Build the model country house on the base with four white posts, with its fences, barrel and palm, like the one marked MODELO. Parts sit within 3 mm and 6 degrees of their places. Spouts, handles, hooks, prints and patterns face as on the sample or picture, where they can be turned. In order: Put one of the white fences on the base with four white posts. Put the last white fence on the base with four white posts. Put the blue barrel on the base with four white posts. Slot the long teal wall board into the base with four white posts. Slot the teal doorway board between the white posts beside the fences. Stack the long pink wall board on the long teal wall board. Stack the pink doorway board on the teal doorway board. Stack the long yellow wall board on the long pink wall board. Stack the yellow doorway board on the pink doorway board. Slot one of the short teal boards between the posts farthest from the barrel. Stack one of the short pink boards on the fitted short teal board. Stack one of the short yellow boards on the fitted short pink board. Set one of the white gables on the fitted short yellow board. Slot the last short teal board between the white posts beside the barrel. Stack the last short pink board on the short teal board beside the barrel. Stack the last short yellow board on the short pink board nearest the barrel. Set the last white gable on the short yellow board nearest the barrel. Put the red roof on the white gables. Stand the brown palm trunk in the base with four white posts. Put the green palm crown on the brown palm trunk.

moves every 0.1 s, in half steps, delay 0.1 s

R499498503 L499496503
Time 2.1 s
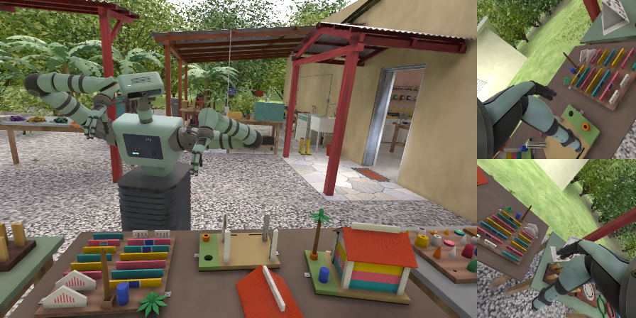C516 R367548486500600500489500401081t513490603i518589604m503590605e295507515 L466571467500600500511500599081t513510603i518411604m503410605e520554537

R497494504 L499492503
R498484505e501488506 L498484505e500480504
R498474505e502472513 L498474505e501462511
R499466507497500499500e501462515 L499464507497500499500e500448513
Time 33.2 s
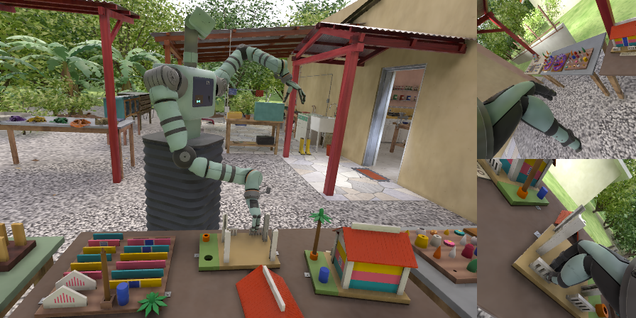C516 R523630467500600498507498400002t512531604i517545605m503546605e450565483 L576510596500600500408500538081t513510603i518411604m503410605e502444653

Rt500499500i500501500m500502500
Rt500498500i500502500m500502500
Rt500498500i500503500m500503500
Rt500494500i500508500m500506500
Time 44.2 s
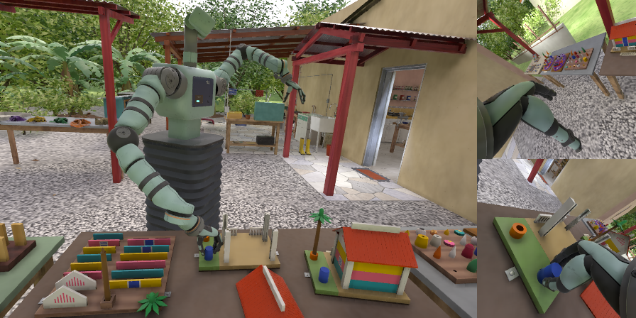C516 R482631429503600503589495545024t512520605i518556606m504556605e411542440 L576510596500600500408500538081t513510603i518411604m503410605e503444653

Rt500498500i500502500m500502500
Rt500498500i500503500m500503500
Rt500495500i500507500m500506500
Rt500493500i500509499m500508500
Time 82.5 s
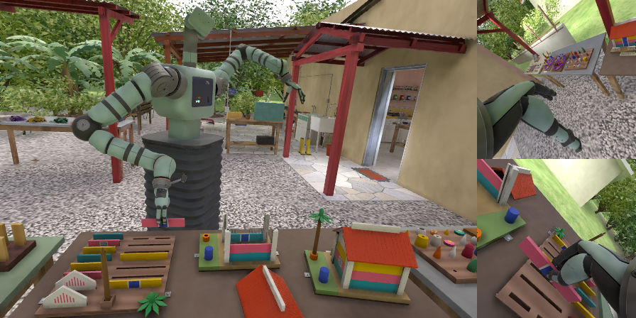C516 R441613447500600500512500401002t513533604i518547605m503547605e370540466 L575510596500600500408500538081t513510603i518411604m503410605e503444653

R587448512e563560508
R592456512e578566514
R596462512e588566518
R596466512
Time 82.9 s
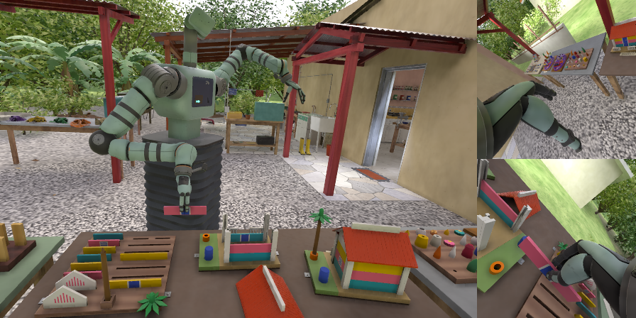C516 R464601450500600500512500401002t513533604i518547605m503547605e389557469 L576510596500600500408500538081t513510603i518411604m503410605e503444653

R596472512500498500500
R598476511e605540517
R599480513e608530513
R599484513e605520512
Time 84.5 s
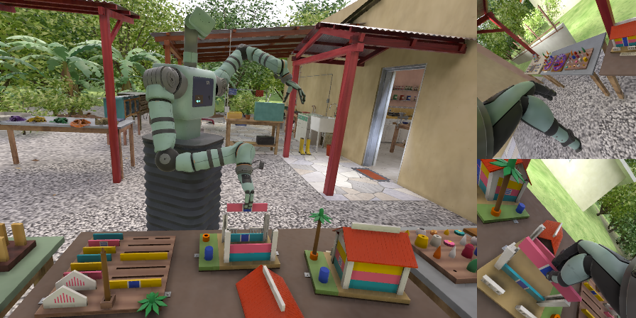C516 R514600456500600500513500401002t513532604i518547605m503546605e436566474 L576510596500600500408500538081t513510603i518411604m503410605e502444653

R496498500
hold
hold
hold
R499502498497494504500
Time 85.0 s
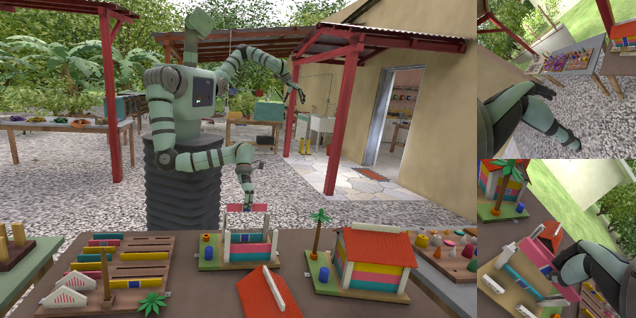C516 R513600456500600500512500401002t513532604i518547605m503546605e436566474 L576510596500600500408500538081t513510603i518411604m503410605e502444653

R501506497496490506500
R499506498498492505500
R498508501
R498510501t499510497i500495498m500494497
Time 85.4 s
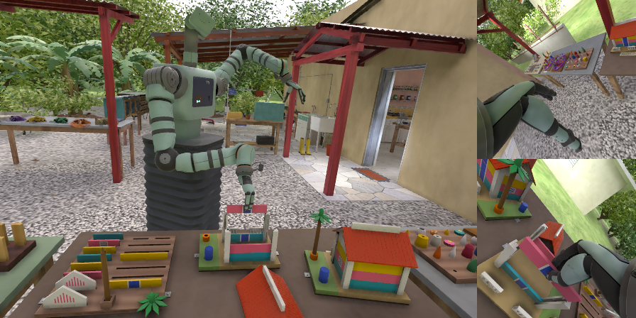C516 R513602456496600498518499402002t513532604i518547605m503546605e436565472 L576510596500600500408500538081t513510603i518411604m503410605e502444653

R497512499
R497508499
hold
hold
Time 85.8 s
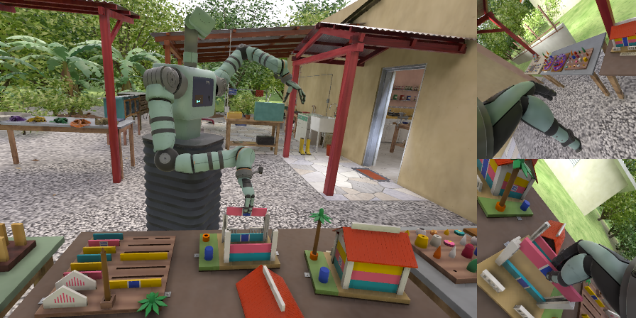C516 R513605456497600498518499402002t512532605i518547605m503546605e436565472 L576510596500600500408500538081t513510603i518411604m503410605e502444653

hold
R497498499501500497500
R500498500
R500500500501500497500
hold
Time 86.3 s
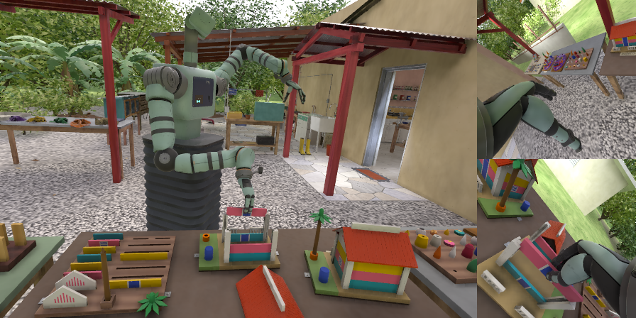C516 R514605456498600499518499402002t512532605i518547605m503546605e436565471 L576510596500600500408500538081t513510603i518411604m503410605e502444653

R498500501
hold
hold
hold
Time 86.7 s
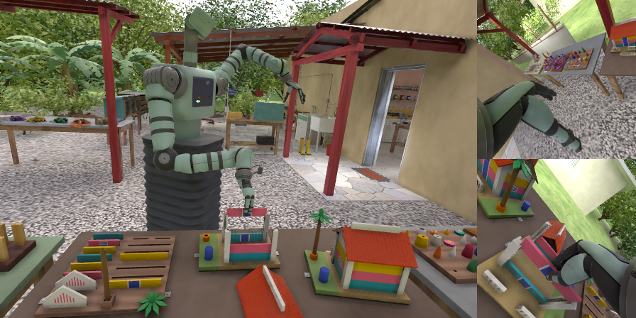C516 R514605456498600499518499402002t512532605i518547605m503546605e436565471 L576510596500600500408500538081t513510603i518411604m503410605e503444653

R497510499503500501500
R497526499504500500500
R499536498e501496488
R497542499e504496489
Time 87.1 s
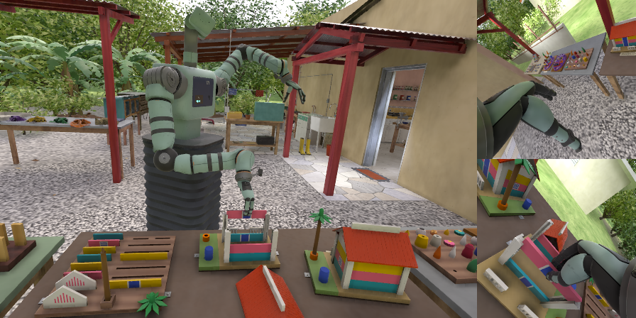C516 R514609456498600501518501402002t512532605i518547605m503546605e436565470 L576510596500600500408500538081t513510603i518411604m503410605e502444653

R497548499e506496493
R497552499500500500500e509496496
R497544499e508498498
R497528499t500508498i499496499m501495498e506500499
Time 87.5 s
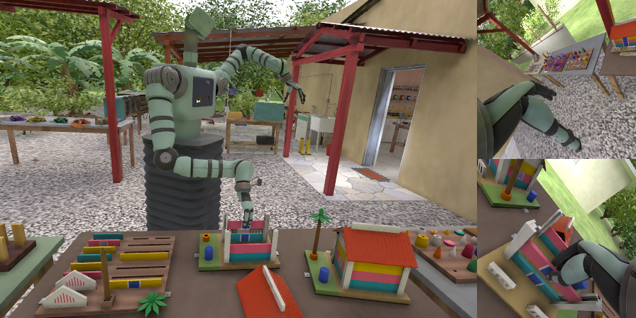C516 R514621456497600501518501402002t512532605i518547605m503546605e437564469 L576510596500600500408500538081t513510603i518411604m503410605e502444653

R498512501t500503499i500499499m500498499
R498500501t500499500i500501500m500501500
Rt500499500
Rt500498500i500502500m500502500
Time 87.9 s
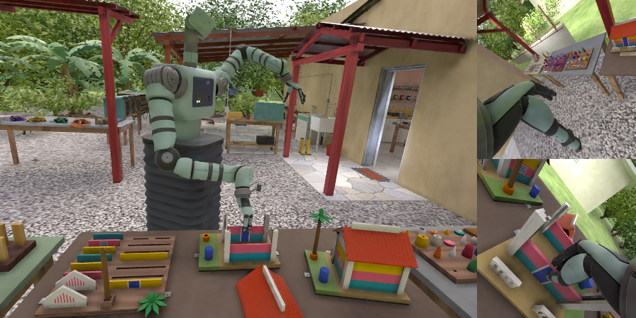C516 R514624456498600501518501402004t512531605i518548605m503547605e437564469 L576510596500600500408500538081t513510603i518411604m503410605e502444653

Rt500498500i500503500m500502500
Rt500494500i500506500m500506500
Rm500506500
Ri500503501
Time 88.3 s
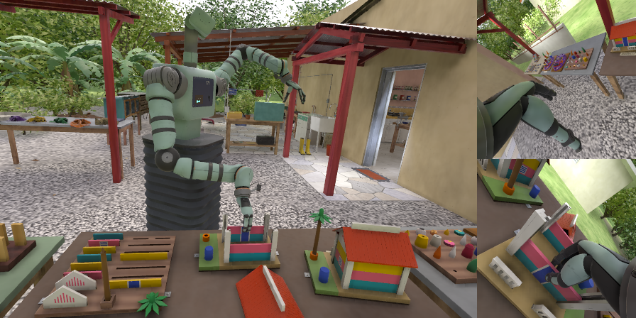C516 R514623456498600501518501402010t512528605i518551605m503550605e437564469 L576510596500600500408500538081t513510603i518411604m503410605e502444653

R497494499m501502500
R497476499
R497454499
R488430497
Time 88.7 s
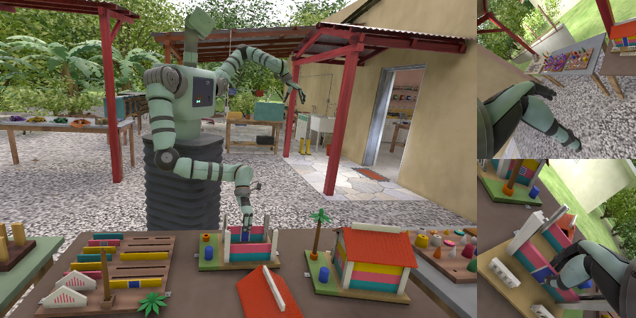C516 R514620456498600501518501402017t512524605i518554606m503554605e436565470 L576510596500600500408500538081t513510603i518411604m503410605e502444653

R473414490500502500500e471504500
R449424482e453502494
R425444473500502500500e431502490
R409466468e414496487
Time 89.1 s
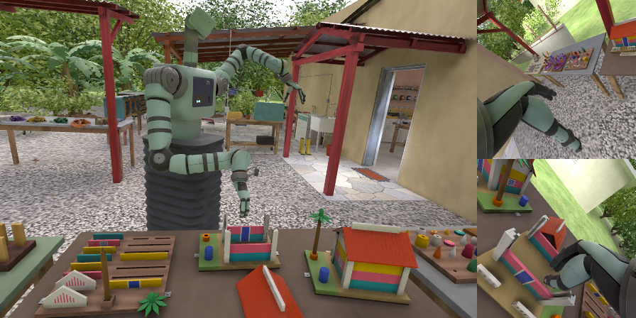C516 R508605454498600501517501401017t512524605i518554606m504554605e430565469 L576510596500600500408500538081t513510603i518411604m503410605e502444653

R401484465498502501500e407486482
R401496465498502501500e403476477
R401504465500502500500e403468477
R401510465500502500500e403460477
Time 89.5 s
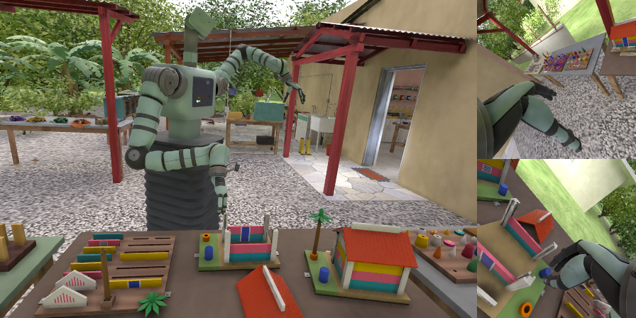C516 R485601446499600501516501401017t512524605i518554606m504554605e404560464 L576510596500600500408500538081t513510603i518411604m503410605e503444653

R404512466e407450477
R405516468500502500500e413442479
R404520466e419438483
R407526467500502500500e427438486
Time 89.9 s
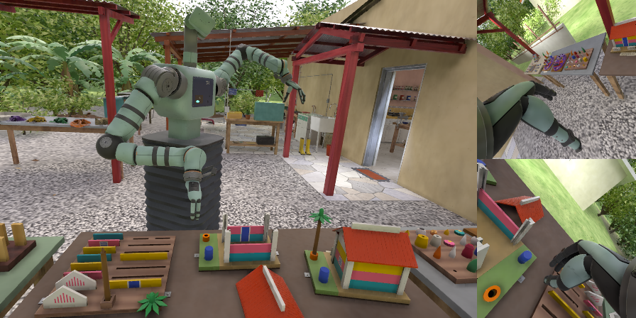C516 R463605438499600501515501401017t512524605i518554606m504554605e384548459 L576510596500600500408500538081t513510603i518411604m503410605e503444653

R409528468e438440490
R409536468498502501500e447444496
R412542469e458452500
R420550471499502498500e470466503
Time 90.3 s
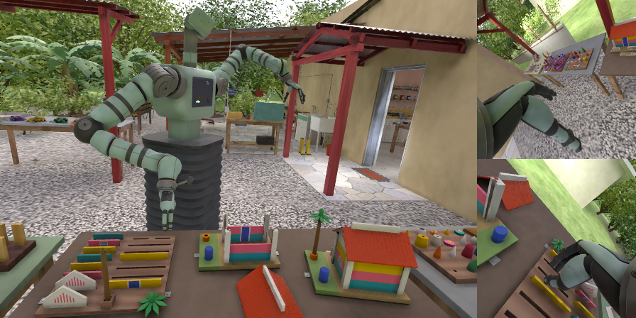C516 R443613431499600500513500401017t512524605i518554606m504554605e372535458 L576510596500600500408500538081t513510603i518411604m503410605e503444653

R426556475
R445552482
R471544490
R489526496
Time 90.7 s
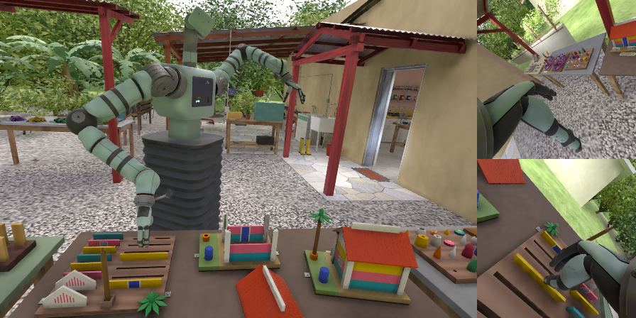C516 R429625426500600500513500401017t512524605i518554606m504554605e370534460 L575510596500600500408500538081t513510603i518411604m503410605e503444653

R497506499
hold
hold
hold
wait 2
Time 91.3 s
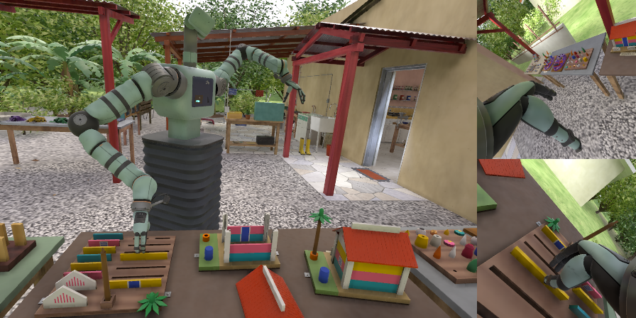C516 R428627425500600500513500401017t512524605i518554606m504554605e370535460 L575510596500600500408500538081t513510603i518411604m503410605e503444653

R503498501
hold
hold
R500514500
R500528500t501505500i500496500m500497500
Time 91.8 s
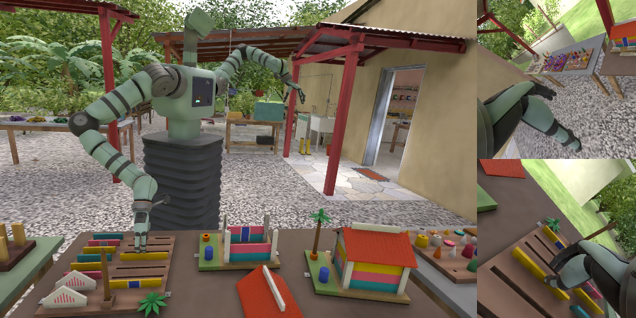C516 R429628425500600500513500401017t512524605i518554606m504554605e371536460 L575510596500600500408500538081t513510603i518411604m503410605e503444653

R501532502t501507500i500493500m500495500
R501528502m500495500e514518502
R501516502t500506499i500493499m500495500
R500506500t500506499i500493499m500495500
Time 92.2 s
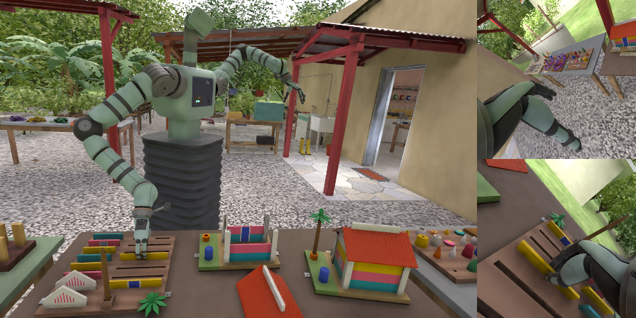C516 R429635426500600500513500401006t513530605i518548606m504550605e373540461 L575510596500600500408500538081t513510603i518411604m503410605e503444653

Rt500501500i500498500m500495500
Ri499498500m500499500
Rt500506498i499496498m500499499
Rt501511496i499493497m500499498
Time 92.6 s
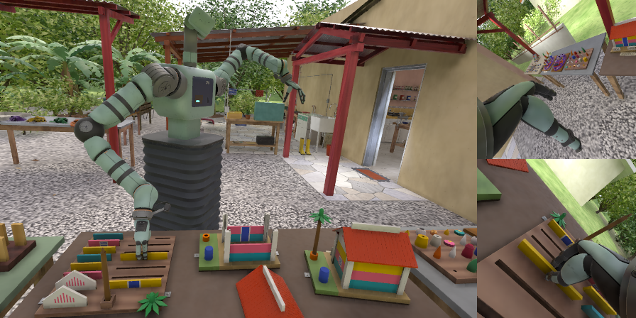C516 R429635426500600500513500401004t513530605i518546606m504547606e373540461 L576510596500600500408500538081t513510603i518411604m503410605e503444653

R500496500t501513495i499492496m500497498
R500490500
R500472500t501511496i499491497
R503456501i500491497
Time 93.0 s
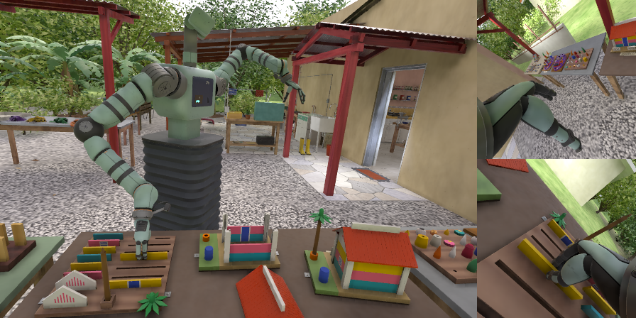C516 R429634426500600500513500401002t513532604i517546605m503547605e372539461 L576510596500600500408500538081t513510603i518411604m503410605e503444653

R514448502
R529444502e499482483
R551436500e509490478
R569430501e519502480
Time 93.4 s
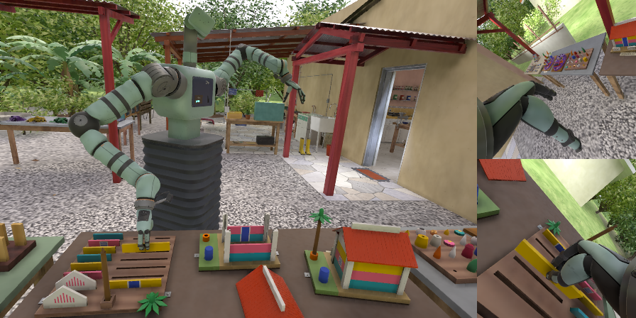C516 R434622426500600500513500401002t513532604i518546606m503547605e371535458 L575510596500600500408500538081t513510603i518411604m503410605e503444653

R579432503e528512480
R581436504e537520480
R583442503e548532484
R588448503e559540485
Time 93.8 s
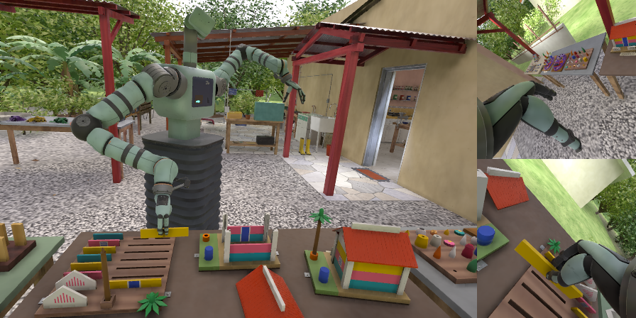C516 R449610426500600500513500401002t513532604i518546606m503547605e377537455 L576510596500600500408500538081t513510603i518411604m503410605e503444653

R592454503e572544488
R595460504e580546491
R597466505e590544493
R599472504e596540497
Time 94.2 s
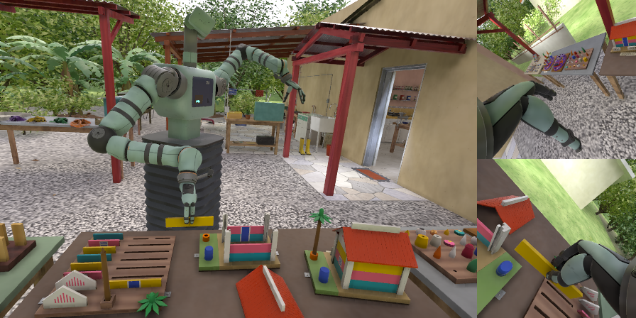C516 R472599427500600500513500401002t513532604i518546606m503547605e397549452 L576510596500600500408500538081t513510603i518411604m503410605e503444653

R599476504e601534499
R599480504e602526500
R599484504e603518502
R599488504e601508503
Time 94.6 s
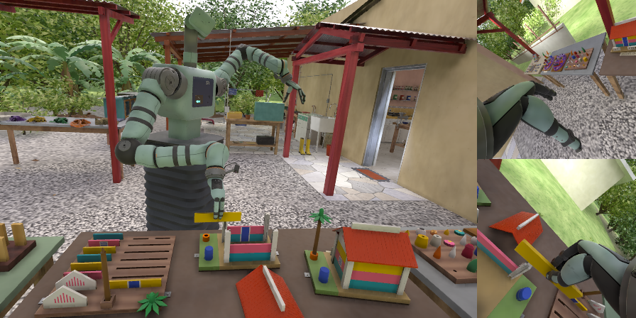C516 R494594428500600500512500401002t513532604i518546606m503547605e419555452 L576510596500600500408500538081t513510603i518411604m503410605e502444653

R595500504e597500505
R585512502e585494506
R556524502e555494505
R525530501e528496502
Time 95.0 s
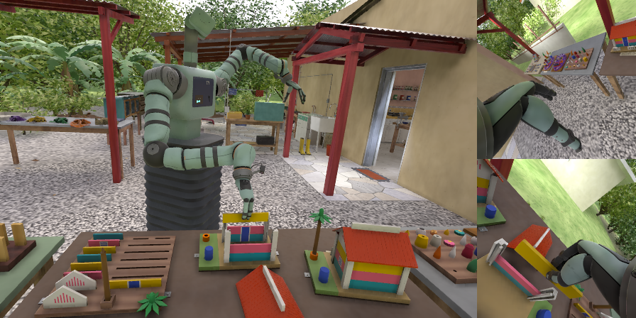C516 R515596428499600500513500401002t513532604i518546606m503547605e438555453 L576510596500600500408500538081t513510603i518411604m503410605e502444653

R506520499e509498500
hold
hold
R496498502
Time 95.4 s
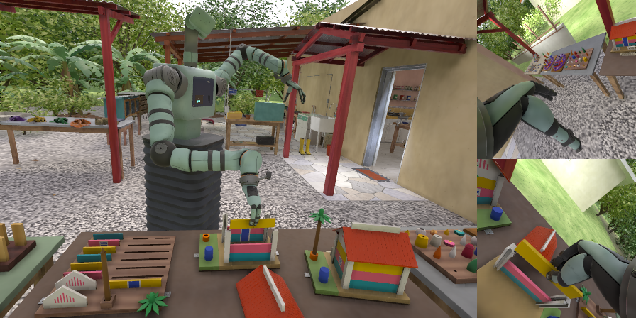C516 R517600428500600500513500401002t513532604i518546606m503547605e439554453 L576510596500600500408500538081t513510603i518411604m503410605e502444654

R498500501500502500500
R499504503496506500500
R497506504490510498500
R497508504
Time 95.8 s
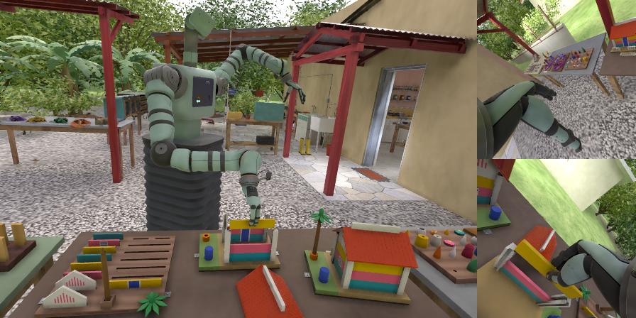C516 R517601429500600497510497400002t513532604i518546606m503547605e439556455 L576510596500600500408500538081t513510603i518411604m503410605e502444653

R496508502
R497510499
R497512499
R498508501
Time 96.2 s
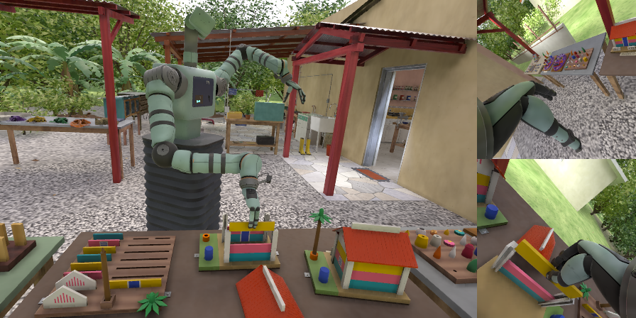C516 R517604429501600496508495400002t513532604i518546606m503547605e439556456 L576510596500600500408500538081t513510603i518411604m503410605e502444653

R498502501
hold
hold
hold
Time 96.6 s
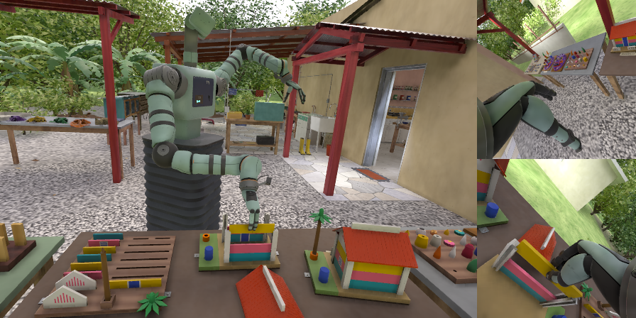C516 R517605429500600495508495400002t513532604i518546606m503547605e440556456 L576510596500600500408500538081t513510603i518411604m503410605e502444653

hold
R496496502
hold
hold
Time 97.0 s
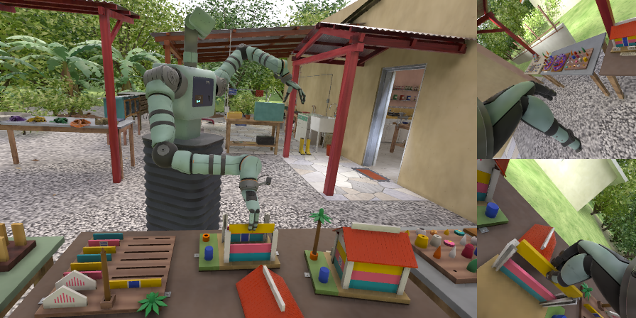C516 R517605429501600495508495400002t513532604i518546606m503547605e439556456 L576510596500600500408500538081t513510603i518411604m503410605e502444653

R498512501
R498526501503500501500
R498532501
R498536501
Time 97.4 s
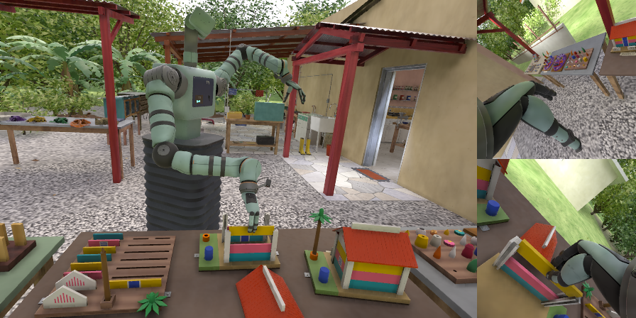C516 R517608429500600496508496400002t513532604i518546606m503547605e440556456 L576510596500600500408500538081t513510603i518411604m503410605e502444653

R498534501
R498524501t501507498i499493498m500497499
R496510502t500503499i500498499m500499499
Rt500499500i500501500m500501500
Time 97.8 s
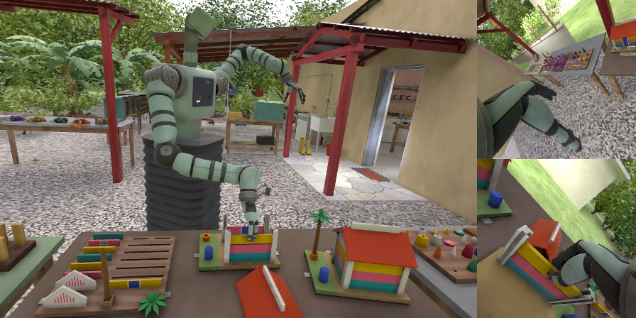C516 R517615429500600497508497400002t513532604i518546606m503547605e441556457 L576510596500600500408500538081t513510603i518411604m503410605e502444653

Rt500499500m500501500
R498496501t500498500i500501500m500502500
Rt500497500i500502500m500502500e503496492
Rt500494500i500507499m500506500
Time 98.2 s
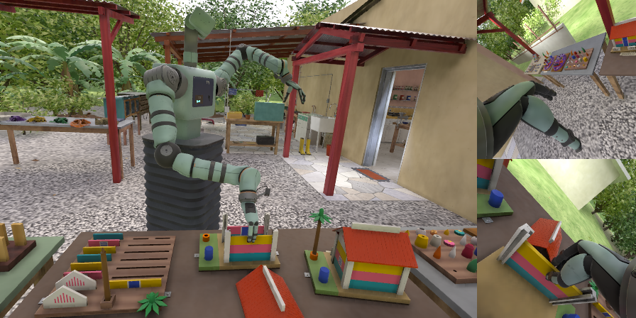C516 R517615429500600497508497400007t512530604i519549606m503550605e441556456 L576510596500600500408500538081t513510603i518411604m503410605e502444654

Ri499508499
Ri499505499m500503500
R497494499
R497474499i500499500
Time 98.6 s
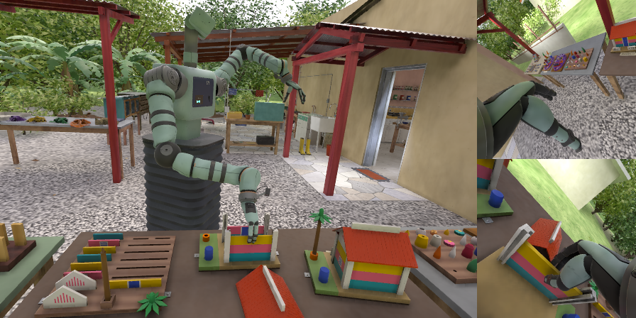C516 R517615429500600497508497400017t512525604i518555605m503555605e441556456 L576510596500600500408500538081t513510603i518411604m503410605e502445654

R495450498
R480438494502500499500
R460438486
R434452474501498502500
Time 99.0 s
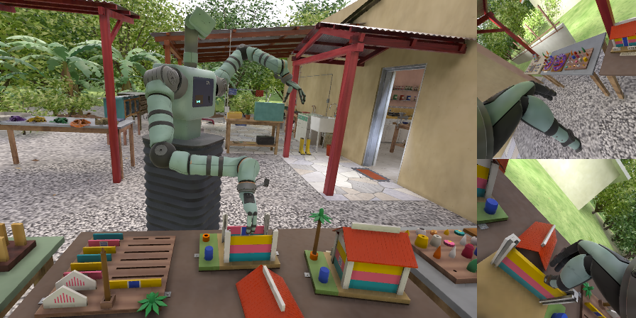C516 R512603427501600497508497400017t512525604i518554605m503555605e435556454 L576510596500600500408500538081t513510603i518411604m503410605e502445654

R416470467501498502500e420484471
R406486465
R403496464
R405504463501498502500
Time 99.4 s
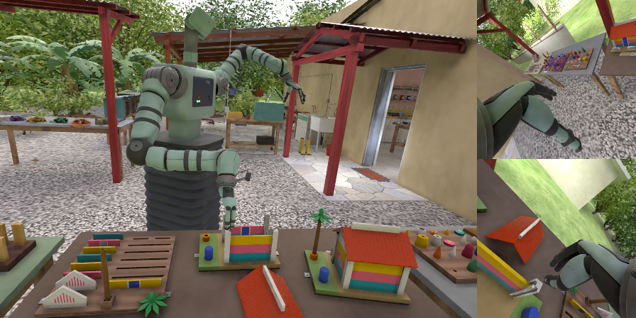C516 R493600420500600498509498400017t512525604i518554605m503555605e415552449 L576510596500600500408500538081t513510603i518411604m503410605e502444653

R405510463
R406512465e417456484
R407514467502500499500
R406518465
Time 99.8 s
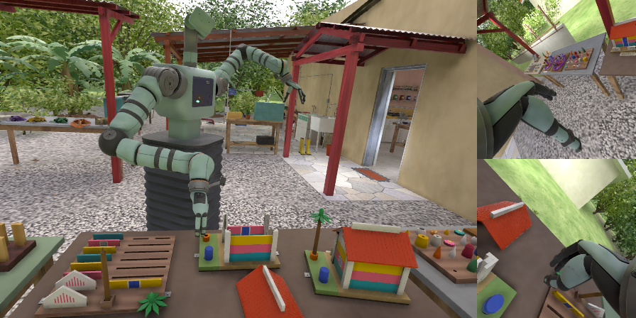C516 R475602413500600498510498401017t512525604i518554605m503555605e401546446 L576510596500600500408500538081t513510603i518411604m503410605e503444653

R408522464500498500500
R409526466
R411532467
R415540470501500502500e464470504
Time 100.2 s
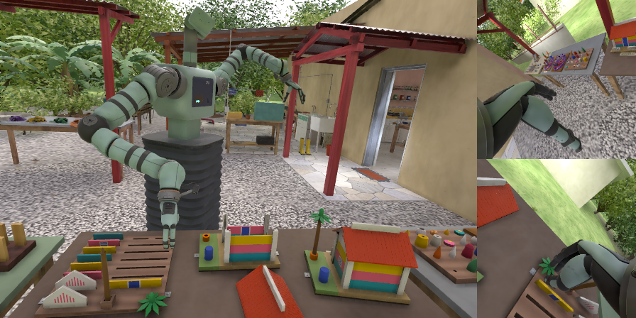C516 R452609404500600499511499401017t512525604i518554605m503555605e384534446 L576510596500600500408500538081t513510603i518411604m503410605e503444653

R417546470
R425552472500498500500
R433556474
R452550483500500500500
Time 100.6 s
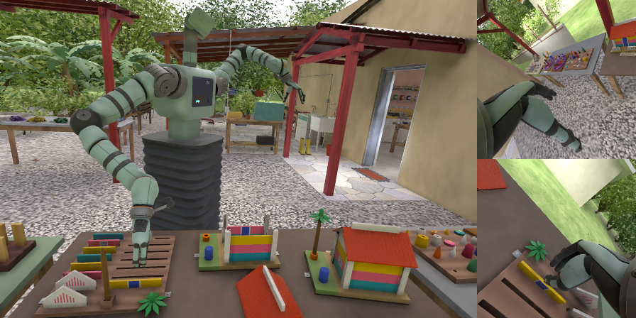C516 R437620398500600500512500401017t512525604i518554605m503555605e380532447 L576510596500600500408500538081t513510603i518411604m503410605e503444653

R477540493
R493522499500500500500
hold
hold
